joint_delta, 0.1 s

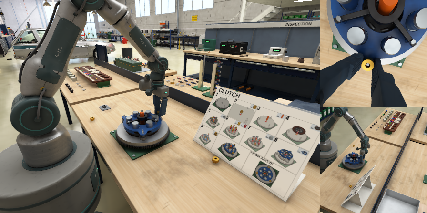R joints -19 26 112 1 42 0, 500 161 102, -1 1 -100, -31 95 1, 24. Torso joints 129. Base. Camera 269 -587 494, 28 86 -42, 95 -31 -1

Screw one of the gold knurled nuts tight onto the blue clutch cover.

R498503496491501623476 B500500500
